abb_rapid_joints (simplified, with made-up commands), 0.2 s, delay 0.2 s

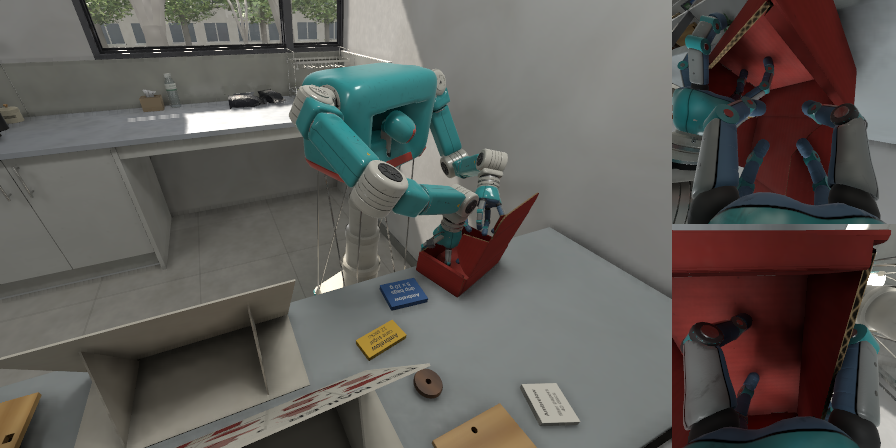R joints 70 28 -89 93 75 -71 -50, 385 -72 16, -6 1 -100, -66 75 5, 86, tips 0 -52 122, 49 0 123, 0 48 123, -53 0 122. L joints 24 14 -30 110 -143 75 144, 444 21 114, 36 -62 -70, 3 76 -65, 56, tips 0 35 124, 35 0 123, 0 -34 123, -30 0 122. Torso joints 497. Base. Camera 687 -786 630, -61 56 -57, 68 74 0
T_ROB_R: MoveAbsJ [69.8,27.8,-89.0,92.8,75.4,-71.0,-50.1], v10, fine, tool0;
T_ROB_R: g_MoveTo 86.4;
T_ROB_R: Set_thumb [0.0,-51.5,122.0];
T_ROB_R: Set_index [48.9,0.0,122.7];
T_ROB_R: Set_middle [0.0,48.2,123.2];
T_ROB_R: Set_ring [-53.0,0.0,121.5];
T_ROB_L: MoveAbsJ [23.7,13.9,-29.9,109.9,-142.5,74.9,143.6], v10, fine, tool0;
T_ROB_L: g_MoveTo 55.6;
T_ROB_L: Set_thumb [0.0,34.8,123.6];
T_ROB_L: Set_index [34.6,0.0,123.2];
T_ROB_L: Set_middle [0.0,-34.2,123.1];
T_ROB_L: Set_ring [-30.3,0.0,121.8];
Set_torso [497.3];
Set_base [0.0,0.0,0.0];

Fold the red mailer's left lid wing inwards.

T_ROB_R: MoveAbsJ [68.8,27.2,-89.2,90.5,77.3,-70.9,-52.7], v50, fine, tool0;
T_ROB_R: g_MoveTo 83.2;
T_ROB_R: Set_thumb [0.0,-48.4,122.6];
T_ROB_R: Set_index [48.9,0.0,122.8];
T_ROB_R: Set_middle [0.0,48.6,123.2];
T_ROB_R: Set_ring [-48.0,0.0,122.9];
T_ROB_L: MoveAbsJ [29.2,10.3,-30.0,99.7,-142.3,71.7,141.5], v300, fine, tool0;
T_ROB_L: g_MoveTo 55.7;
T_ROB_L: Set_thumb [0.0,35.0,123.6];
T_ROB_L: Set_index [35.2,0.0,123.2];
T_ROB_L: Set_middle [0.0,-34.5,123.2];
T_ROB_L: Set_ring [-31.3,0.0,122.5];
Set_base [-0.3,0.0,0.0];
